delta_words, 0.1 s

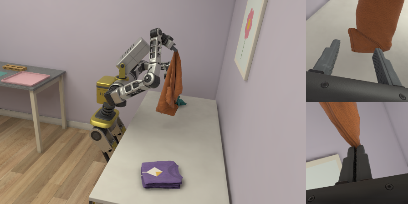R 176 349 1633, 66 53 54, -55 -15 82, 2. L 210 662 1836, 12 41 -90, -99 11 -8, 55. Base. Camera 1735, 3 41 91, 100 -8 0

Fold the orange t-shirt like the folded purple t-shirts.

R right 2 near 1 cw 4 tipleft 1 close 2 L right 2 up 4 near 11 tipnear 4 ccw 2 tipleft 1
